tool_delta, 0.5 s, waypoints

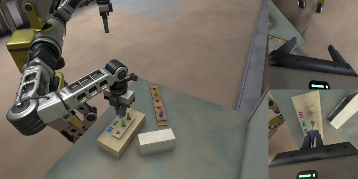R -66 556 501, 1 100 0, 88 -1 -48, 14. L -165 384 982, 0 100 0, -19 0 98, 110. Base. Camera 728, -1 65 76, 100 2 0

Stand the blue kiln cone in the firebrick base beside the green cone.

R466500556501500505493 L500500500500500500500 B500500500
